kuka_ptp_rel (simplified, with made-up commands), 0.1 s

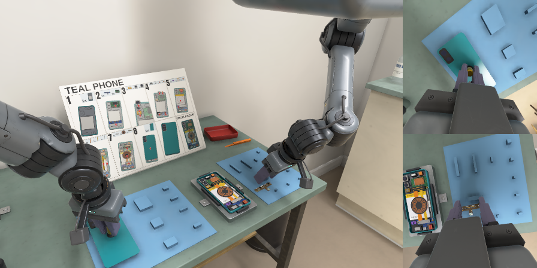R joints 40 32 -143 107 58 -69 79, 201 -169 36, 50 -1 -87, -1 -100 1, 42. L joints 33 64 -99 107 -15 -30 60, 256 277 33, 18 -19 -96, -71 -71 1, 14. Torso joints 617. Base. Camera -221 378 521, 71 -52 -47, -57 -82 4

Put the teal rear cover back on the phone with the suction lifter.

R: PTP_REL {A1 0.05, A2 0.06, A3 -0.05, A4 0.06, A5 0.04, A6 0.01, A7 -0.03}
L: PTP_REL {A1 0.72, A2 1.83, A3 0.80, A4 3.00, A5 -1.89, A6 -0.91, A7 1.05}
L: GRIP(0.0)
